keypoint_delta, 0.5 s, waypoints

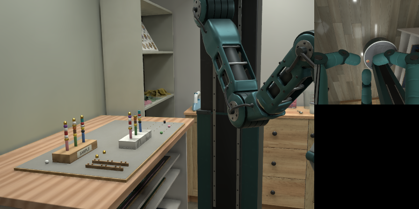R 315 228 498, -9 100 -2, -64 -4 77, 25, tips 0 -21 136, 18 11 136, -18 11 136. Base. Camera 405, 0 16 99, 100 3 0

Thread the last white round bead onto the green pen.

R499499501503500496498500504t500500500i500500500m500500500 B500500336
